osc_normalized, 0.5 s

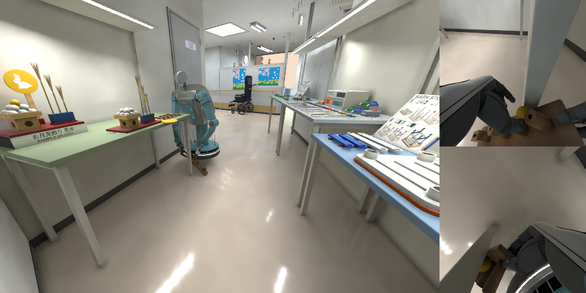R 331 86 230, -35 78 -52, 12 -51 -85, 7, tips 14 32 125, 19 53 126, 4 55 125. L 314 179 230, 26 -51 -82, -69 -69 20, 26, tips 15 -18 124, 15 -75 125, 6 -43 74. Base. Camera 1389 1541 1036, -70 -62 -37, -66 75 -1

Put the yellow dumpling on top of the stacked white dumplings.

[0.000, 0.000, 0.000, 0.000, 0.000, 0.000, 1.00, 0.000, 0.000, 0.000, 0.000, 0.000, 0.000, 0.000, 0.000, 0.000, 0.009, -0.020, -0.039, 0.000, 0.000, -0.007, 0.45, 0.000, 0.000, 0.000, 0.000, 0.000, 0.000, 0.000, 0.000, 0.000, 0.000, 0.000, 0.000]
